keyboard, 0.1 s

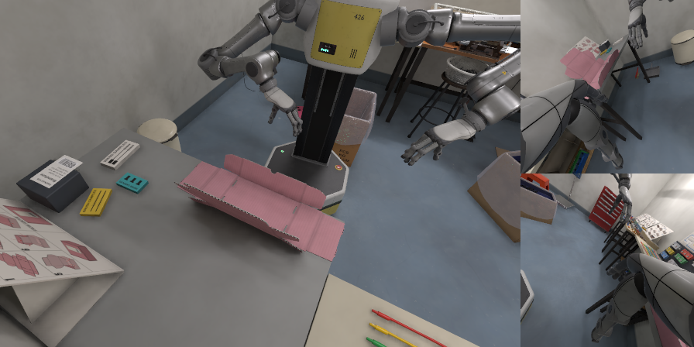R 131 612 815, 8 99 -7, 79 -11 -60, 104, tips 9 -10 133, 25 112 135, 6 113 135, -11 113 131. L 556 561 619, -13 99 -4, 96 14 25, 104, tips 9 10 133, 25 -112 135, 7 -113 135, -11 -113 131. Base. Camera 1484, 5 74 67, 100 -6 0

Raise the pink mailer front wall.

R> a1 r1 s5 e2 l1 x3 thumb 1 4 1 index 0 -3 0 middle 0 -3 0 ring 0 -3 0 L> a8 s6 i1 q1 j1 x4 thumb 0 -3 0 index 0 3 0 middle 0 3 0 ring 0 3 0
